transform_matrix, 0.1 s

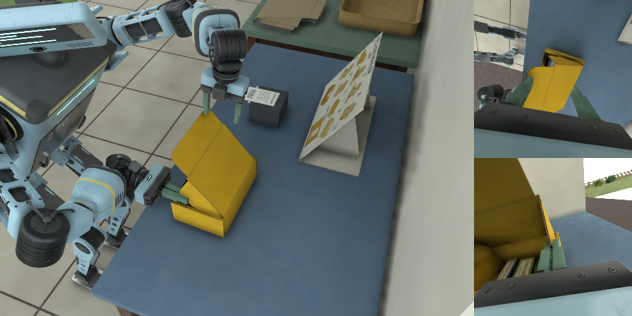R 557 -111 888, 100 -3 -9, -3 -100 -2, 2. L 586 81 1038, -11 -3 -99, 99 4 -11, 75. Base. Camera 937 -680 1755, -26 63 -73, 93 37 -1
right matrix: 0.088 -0.030 0.996 0.557 -0.018 -0.999 -0.029 -0.111 0.996 -0.015 -0.089 0.888; gripper: 0.002
left matrix: -0.039 0.993 -0.109 0.586 0.999 0.036 -0.027 0.081 -0.023 -0.110 -0.994 1.038; gripper: 0.075
base: 0.000 0.000 0.000

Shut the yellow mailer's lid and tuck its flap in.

right matrix: 0.085 -0.030 0.996 0.557 -0.025 -0.999 -0.028 -0.111 0.996 -0.022 -0.086 0.888; gripper: 0.000
left matrix: 0.011 0.991 -0.131 0.584 1.000 -0.011 0.002 0.050 0.001 -0.131 -0.991 1.031
